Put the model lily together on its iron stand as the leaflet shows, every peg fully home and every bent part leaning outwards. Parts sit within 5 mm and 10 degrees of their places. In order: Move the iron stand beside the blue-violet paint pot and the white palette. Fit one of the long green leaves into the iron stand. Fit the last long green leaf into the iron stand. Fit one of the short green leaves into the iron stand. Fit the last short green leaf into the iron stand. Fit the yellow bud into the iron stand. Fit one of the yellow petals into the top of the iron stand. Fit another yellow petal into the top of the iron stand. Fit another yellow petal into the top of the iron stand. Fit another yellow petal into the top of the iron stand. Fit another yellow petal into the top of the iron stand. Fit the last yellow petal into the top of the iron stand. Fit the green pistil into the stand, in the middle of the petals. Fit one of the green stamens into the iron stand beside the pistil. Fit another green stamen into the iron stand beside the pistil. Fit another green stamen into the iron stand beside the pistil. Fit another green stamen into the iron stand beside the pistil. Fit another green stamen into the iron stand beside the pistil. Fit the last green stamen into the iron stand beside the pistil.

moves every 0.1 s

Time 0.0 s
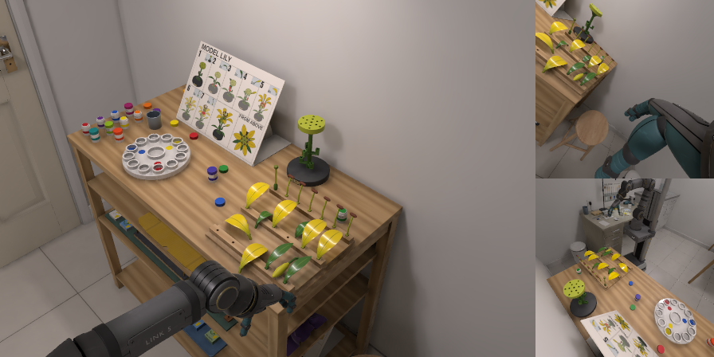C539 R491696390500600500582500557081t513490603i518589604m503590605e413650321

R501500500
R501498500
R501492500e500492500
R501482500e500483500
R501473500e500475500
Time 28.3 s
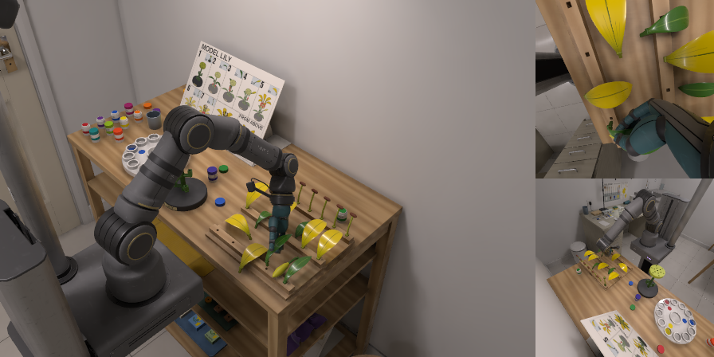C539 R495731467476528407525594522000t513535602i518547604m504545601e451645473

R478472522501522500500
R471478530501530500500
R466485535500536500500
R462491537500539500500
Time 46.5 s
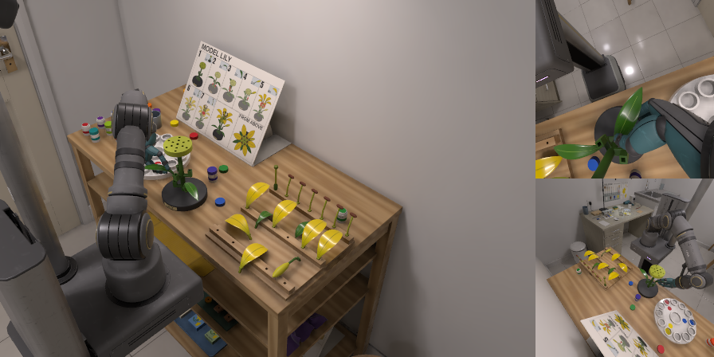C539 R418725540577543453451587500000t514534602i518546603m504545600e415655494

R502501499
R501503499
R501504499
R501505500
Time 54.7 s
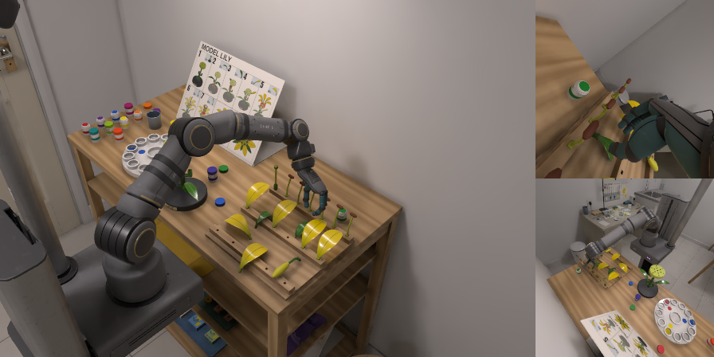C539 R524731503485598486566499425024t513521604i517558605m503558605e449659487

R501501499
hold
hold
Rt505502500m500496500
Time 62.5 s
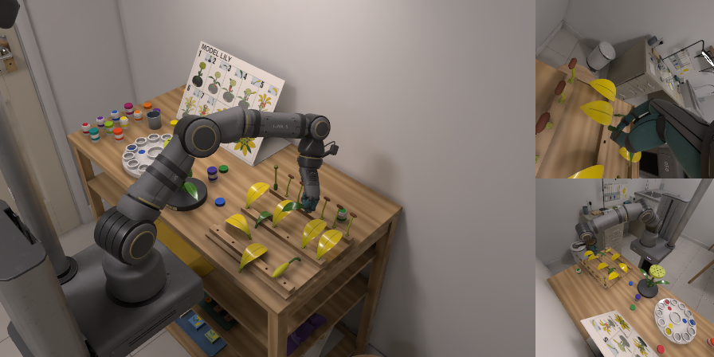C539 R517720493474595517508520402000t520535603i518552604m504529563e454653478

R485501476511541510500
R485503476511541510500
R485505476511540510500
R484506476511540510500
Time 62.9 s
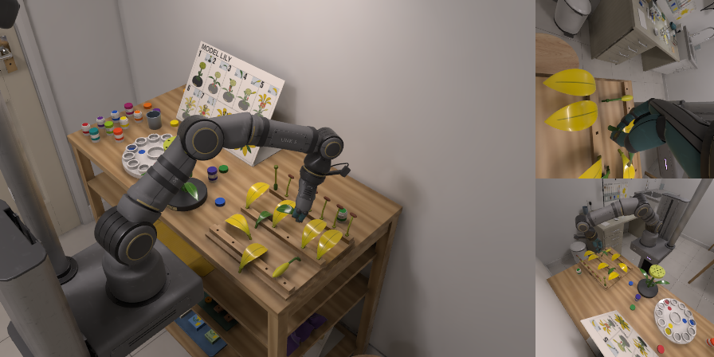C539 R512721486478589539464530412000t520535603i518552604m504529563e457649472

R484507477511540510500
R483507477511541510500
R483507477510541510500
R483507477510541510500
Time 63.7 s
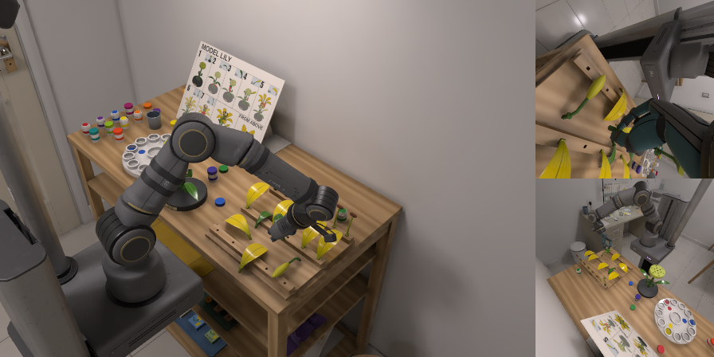C539 R502725473510574566406530481000t520535603i518552604m504529563e455640458

R483507479511541510500
R483507480511540509500
R482507480511540509500
R483507481510538509500
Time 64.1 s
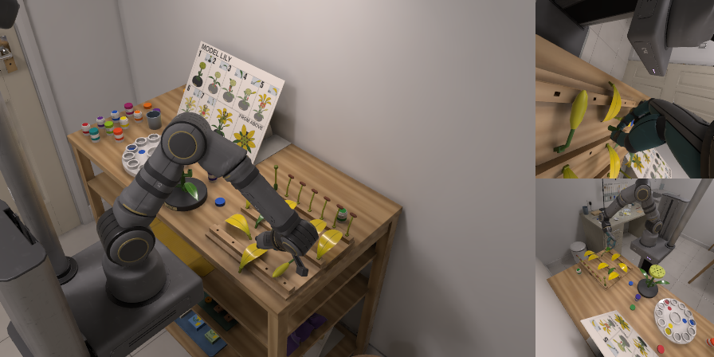C539 R497727467533568565406520526000t520535603i518552604m504529563e453636452

R484507482509536509500
R487509486508530507500
R491512489506523506500
R494516493504515504500
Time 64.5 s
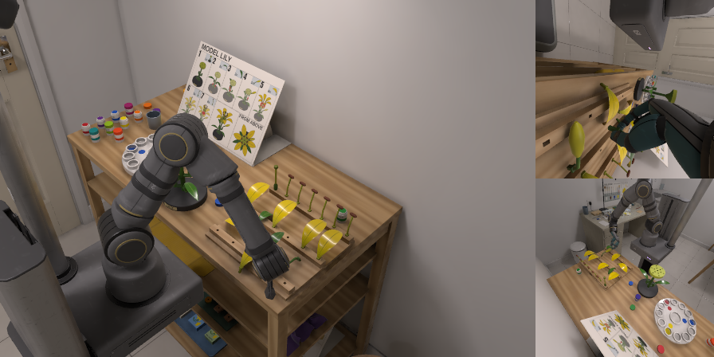C539 R493730462549566557420509559000t520535603i518552604m504529563e451634448

R497517496
R499514498
hold
hold
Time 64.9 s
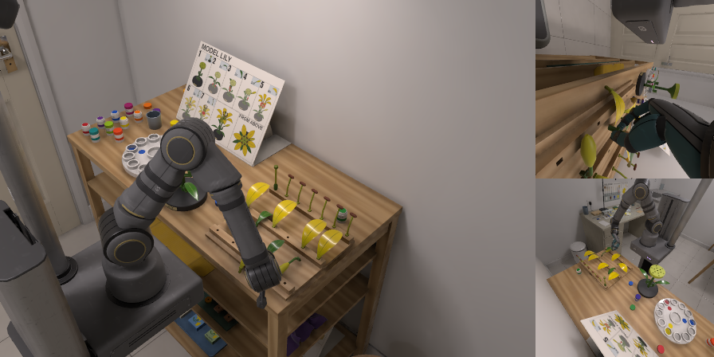C539 R493734461551566555424506564000t520535603i518552604m504529563e454636448

hold
hold
R501504500501502499500
R502507499501503498500
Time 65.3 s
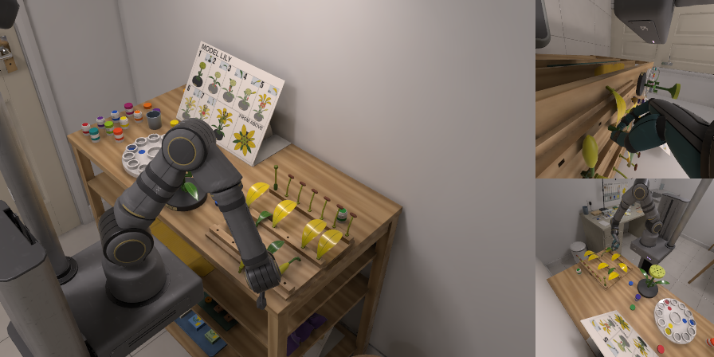C539 R493735460552565555424506565000t520535603i518552604m504529563e455636448

R502510498502503498500
R502510498502503498500
hold
R501504500
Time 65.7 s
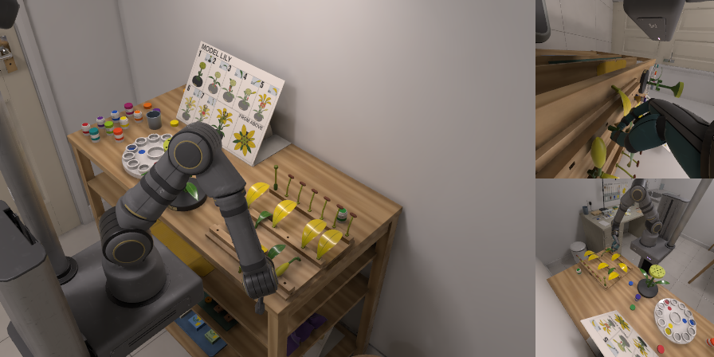C539 R493738460555563555426506567000t520535603i518552604m504529563e457638447

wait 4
R501500500
hold
R501501501
R501502502
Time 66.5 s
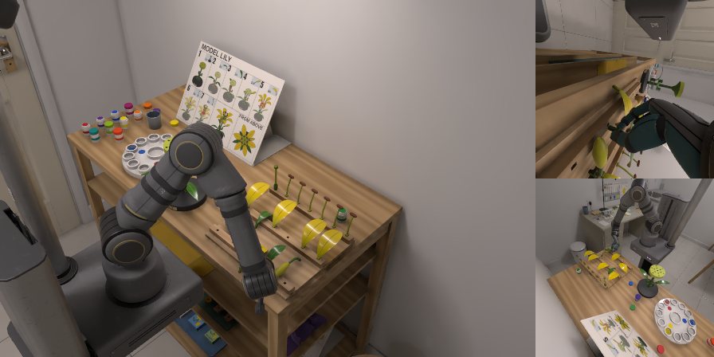C539 R494738460555563554426506568000t520535603i518552604m504529563e458639448

R501503503
R501503504
R500503503
R500503502
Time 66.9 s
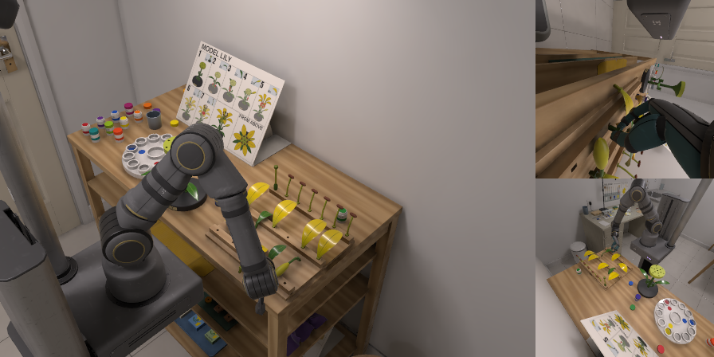C539 R494739461555563555426506568000t519535603i518552604m504529563e458639448

R500504501
hold
R501502500500500500500
hold
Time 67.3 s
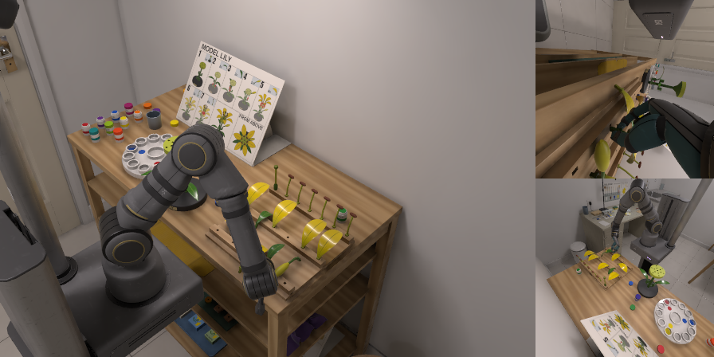C539 R494740461555563555426506567000t519536603i518551604m504529563e459640448

hold
R500500500
hold
R500499500
R499492501500498500500
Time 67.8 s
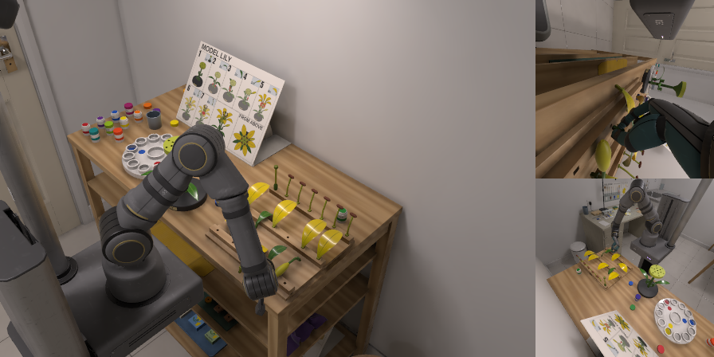C539 R494740461555563555426506567000t520537603i518551604m504529563e459640448

R498484502499495500500
R494479506497488500500
R491477510496481500500
R487479514494472500500
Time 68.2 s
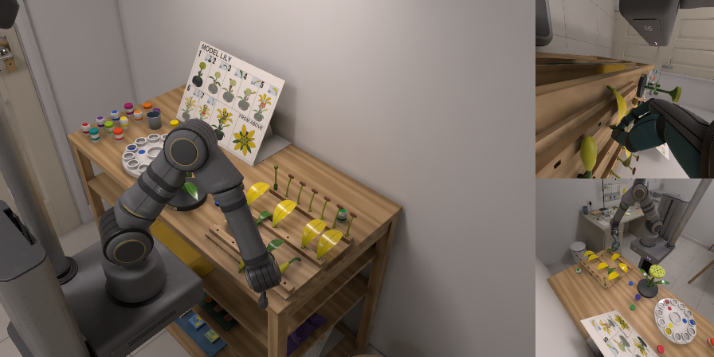C539 R492735463550564558420508560000t520537603i518551604m504529563e455636448

R484482517492466501500
R482486519491462501500
R482491521490460501500
R481495522490458501500
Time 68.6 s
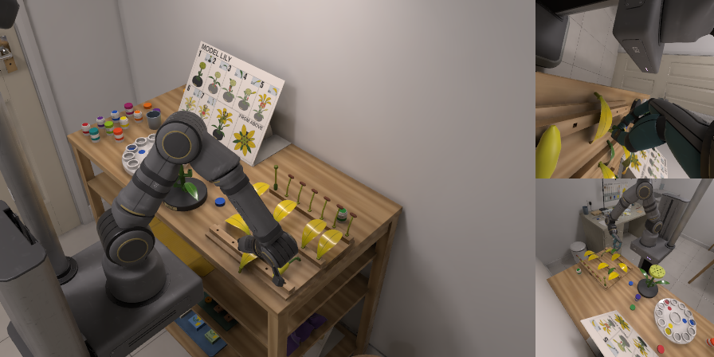C539 R486730468525570567404511525000t520537603i518551604m504529563e451634452

R481498522490458501500
R481500523490458501500
R481501523490458501500
R481503524490458501500
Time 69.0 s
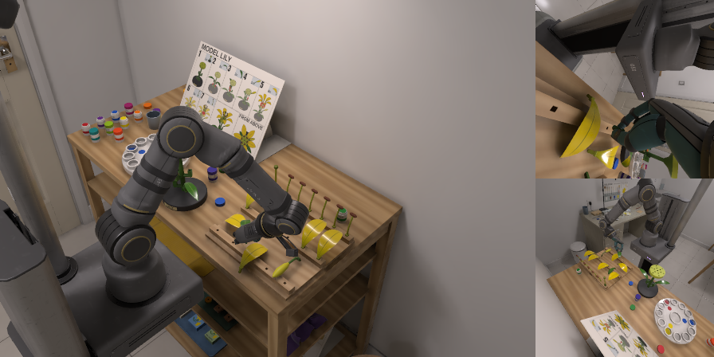C539 R479730475494577563403510479000t520537603i518551604m504529563e450636458

R480505524491459501500
R481510523491461501500
R482514521492464501500
R485516519493469500500
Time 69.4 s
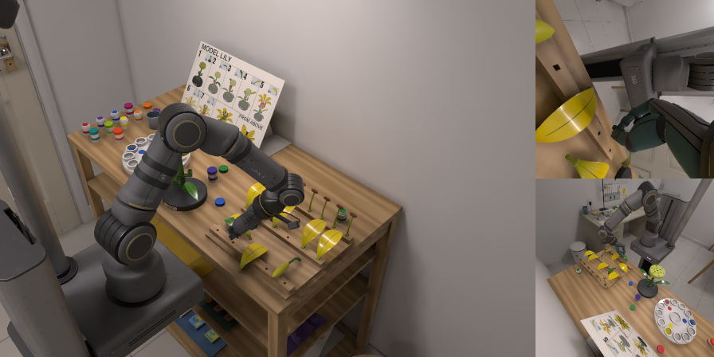C539 R472733482469583547421505439000t520537602i518551604m504529563e449639467

R487516516494474500500
R491511511496483500500
hold
hold
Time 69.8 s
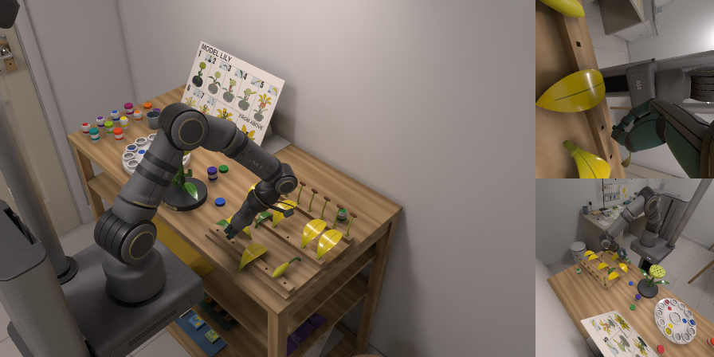C539 R468737486459585534436501423000t520537602i518551604m504529563e448642472

hold
hold
R501504500500499501500
R502509500501498502500
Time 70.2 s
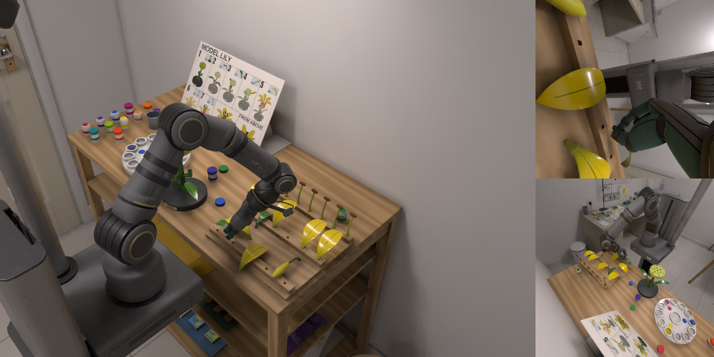C539 R468737486459585534437501422000t520537602i518551604m504529563e448643473

R503511501501497502500
R503511501
R502509501
R501508500
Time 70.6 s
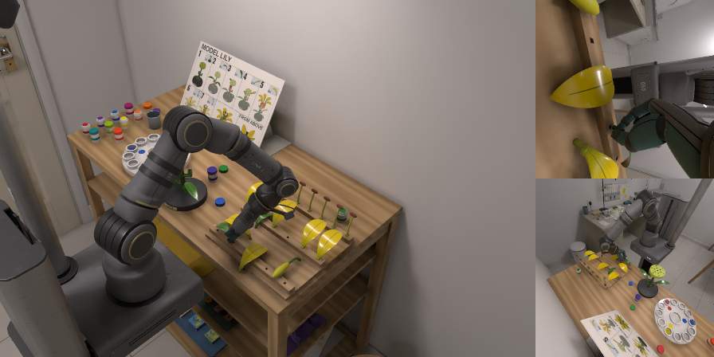C539 R469740486456584533439500420000t520537602i518551604m504529563e450645474

hold
hold
hold
R500501500500500501500t500491502i500503500
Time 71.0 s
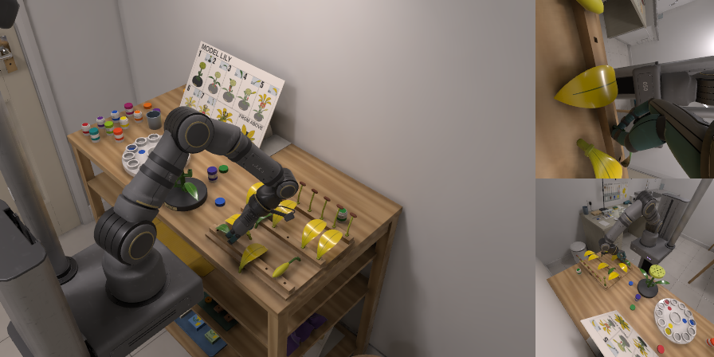C539 R469741486457584533439500420000t520537602i518551604m504529563e450646475

Rt503494501i499503500
Rt505493501i499503500
Rt503493501i500503500
Rt499493501
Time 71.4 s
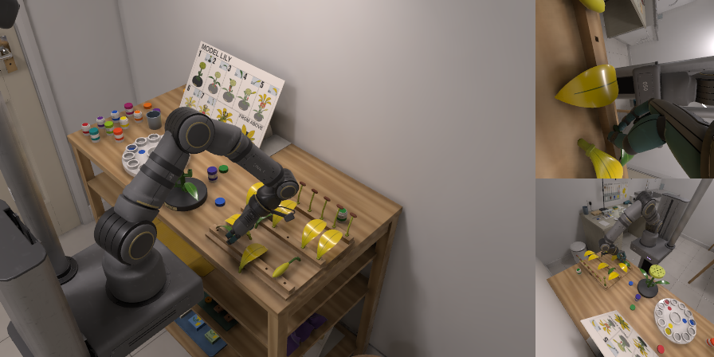C539 R469742487456583533439500420000t523530604i517554604m504529563e451646475

Rt496493501i501503500
Ri501503500
Rt498498500i501503500
Rt499500500i501504500
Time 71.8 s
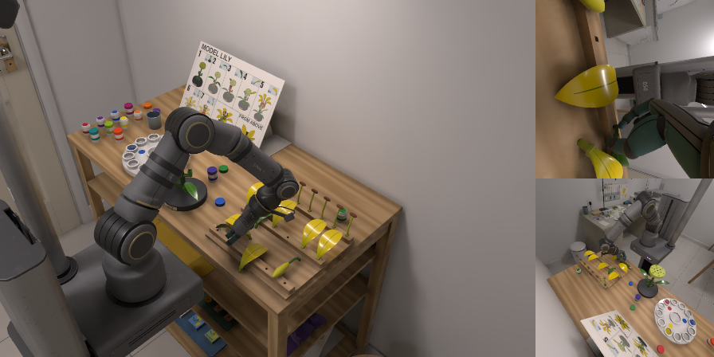C539 R469742487456583533439500420007t520523605i518557604m504529563e451646475

Rt499501500i500501501
Ri499497500
Rt499502500i499497500
Ri500497500
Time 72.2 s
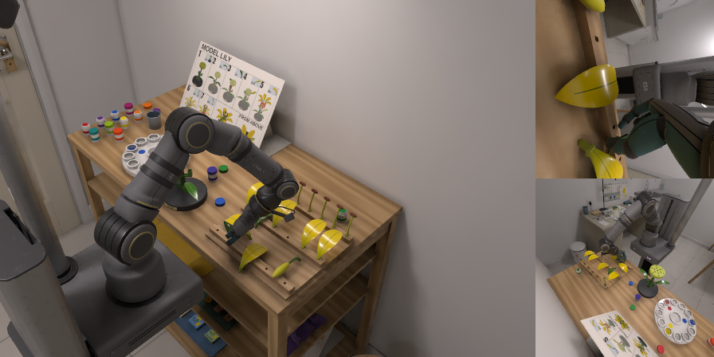C539 R469742486456583533439500420006t519524605i518556604m504529563e451646475

Ri500497500
hold
R501498500i500497500
R501489500
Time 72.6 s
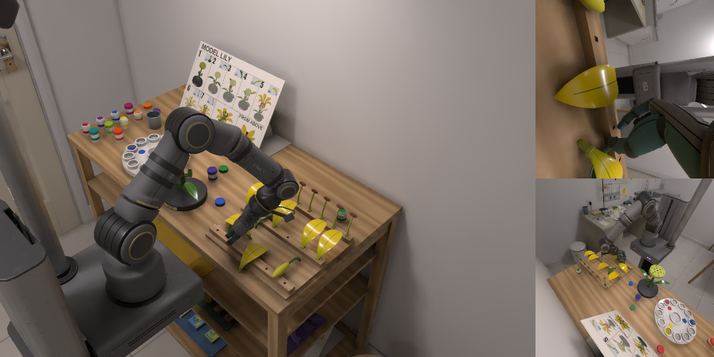C539 R469742486456583533439500420004t518525605i518555604m504529563e451646475

R501478500
R500471499i500499500
R500470499i500501500
R500478500i500502501
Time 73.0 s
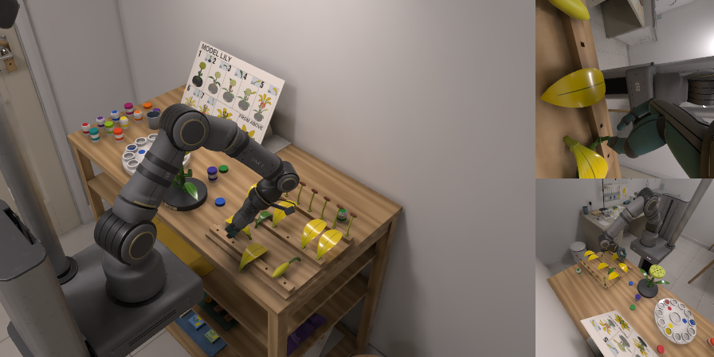C539 R469734486456583533439500421003t518525605i518553604m504529563e448642472

hold
hold
hold
hold
hold
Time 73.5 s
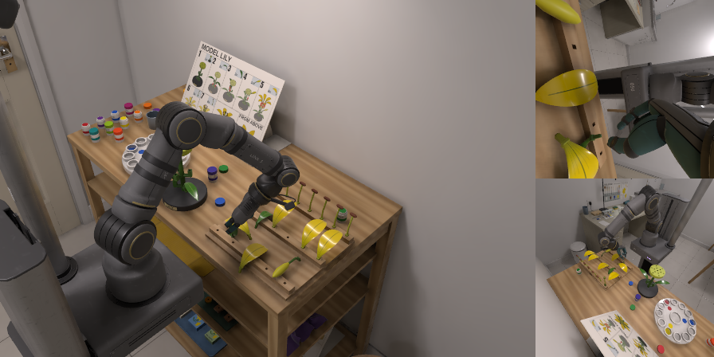C539 R469731486456583533439500420003t518526604i518554605m504529563e447641471

Rt500502500i500498500
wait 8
R502499500503494501500
R505498500506489502500
R507497500509483503500
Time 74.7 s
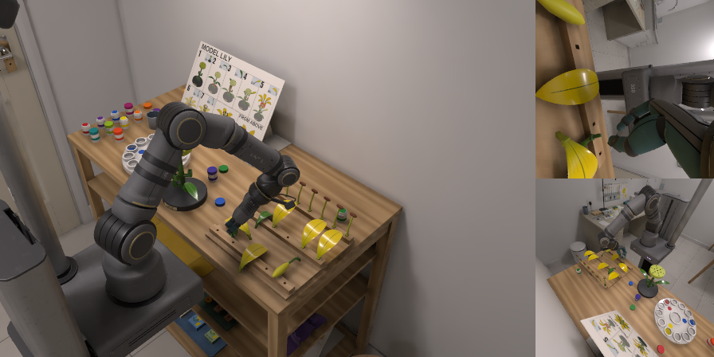C539 R469731486454582533443501418001t518527605i518553605m504529563e447641472

R508496500511479504500
R509496500513475505500
R511495501515472506500
R511495501515471506500
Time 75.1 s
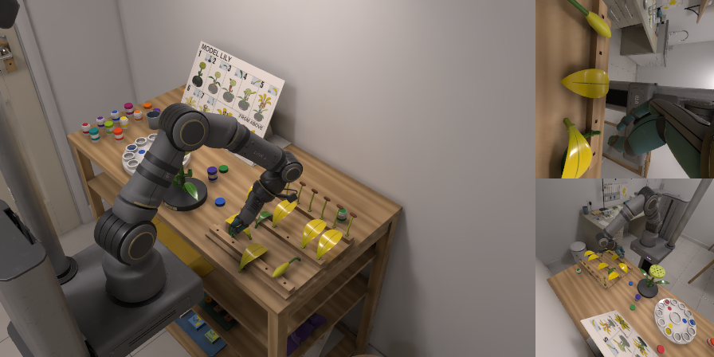C539 R471730486442575531465511407001t518527605i518553605m504529563e449642472

R511495501515471506500
R510495501514473505500
R509496501513475505500
R508496501512478504500
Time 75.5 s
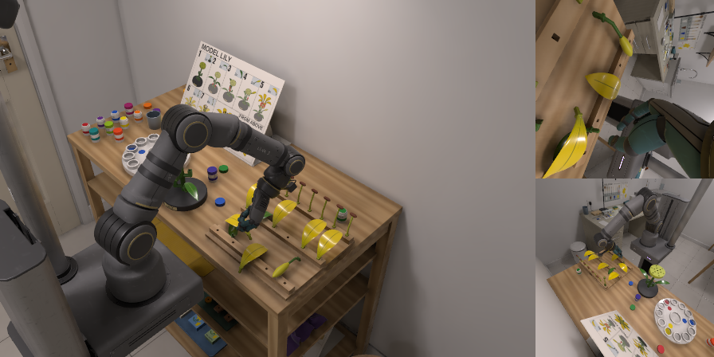C539 R474728487430567523492524403001t518527605i518553605m504529563e450643472

R507497501510482504500
R505497501507488502500
hold
R501499500
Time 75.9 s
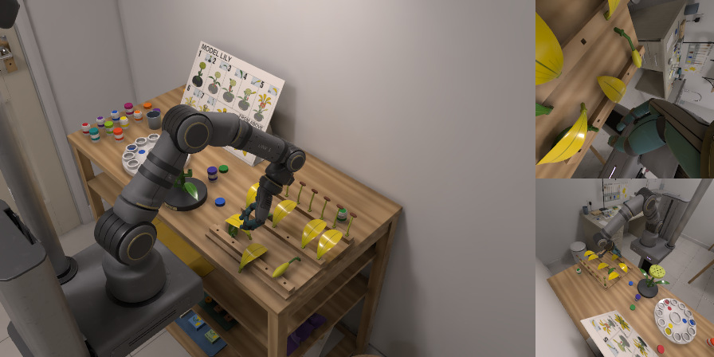C539 R476727487425564517507533406001t518527605i518553605m504529563e450643471

R500500499500499500500
R500500499
hold
R500501500
R499511500
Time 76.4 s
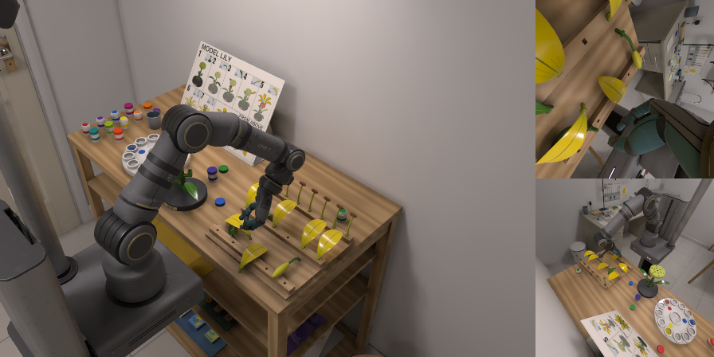C539 R476727487424564516508533406001t518527605i518553605m504529563e450643471

R498521501500500501500
R494526502
R491525502
R487521503
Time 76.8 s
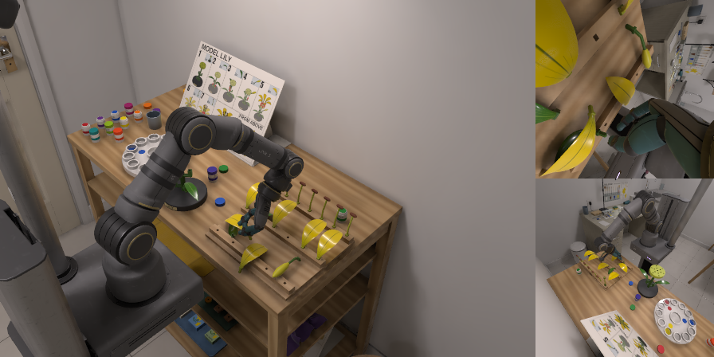C539 R474734487424563516508533406001t518527605i518553605m504529563e452646473

R486517503
R487513502
R489510502
R493506501
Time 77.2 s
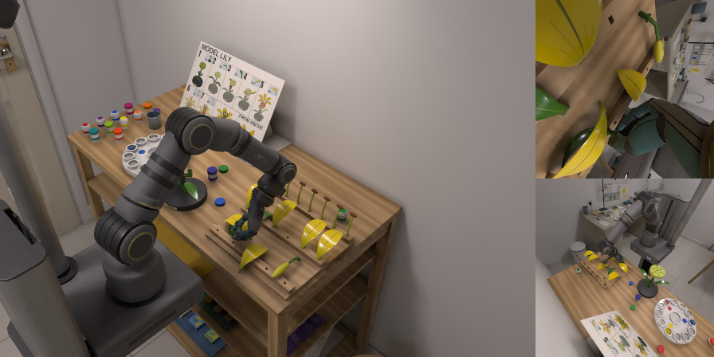C539 R470739488424563516508533406001t518527605i518553605m504529563e451647475

hold
hold
hold
Rt499503500i500497500
Rt500509498i500494498
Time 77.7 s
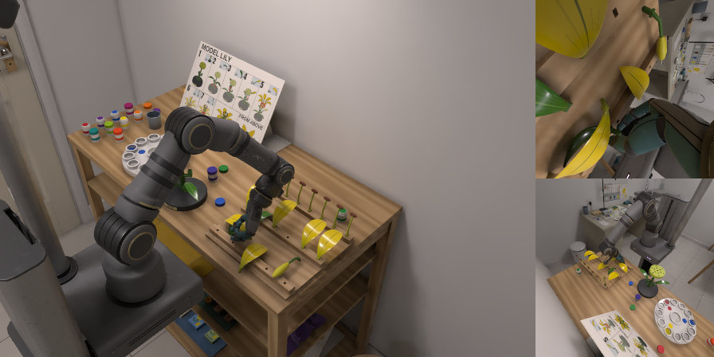C539 R469740488424563516508533406000t518528605i518553605m504529563e451647475

Ri500494498
Rt501509497i500494498
Rt501509497i500494498
Rt501510497
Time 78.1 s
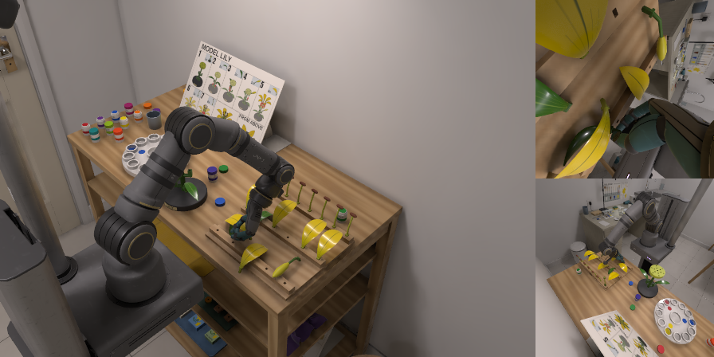C539 R469740488424563516508533406000t518535603i518549604m504529563e451647475

Rt502510496
Rt502511495
Rt502511495
hold
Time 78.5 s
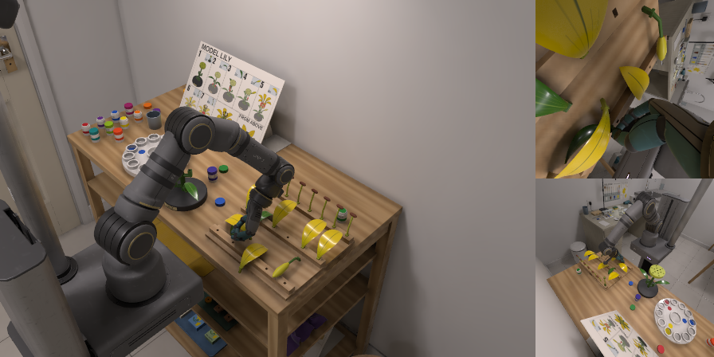C539 R469739488424563516508533406000t519537602i519550605m504529563e451647475

hold
R502497499497504500500
R505493497493508500500
R507488495488509501500
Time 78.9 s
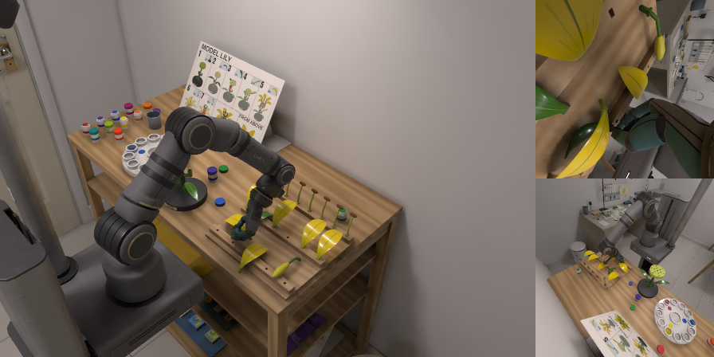C539 R469739488424563517505531405000t520538602i519551605m504529563e451647475

R508484492485506503500
R504482487483499505500
R499482483484492506500
R496482482488489505500
